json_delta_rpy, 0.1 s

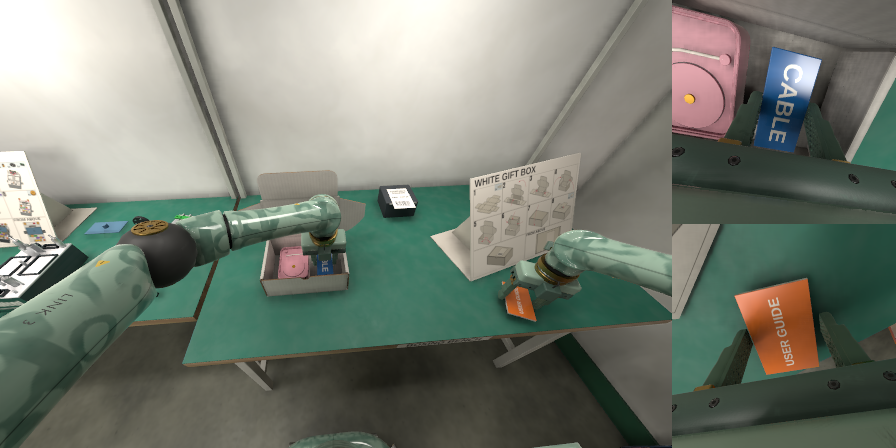R 397 -516 27, 0 1 -100, -41 -91 -1, 72. L 547 -5 51, 13 1 -99, 1 -100 -1, 45. Base. Camera 152 -7 586, 71 -6 -70, -8 -100 0

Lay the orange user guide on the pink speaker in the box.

{"right": {"rotation": {"roll": -0.2, "pitch": 0.1, "yaw": 0.0}, "grip": 0.64}, "left": {"position": {"x": -0.2, "y": -0.1, "z": -9.5}, "grip": 0.40}}
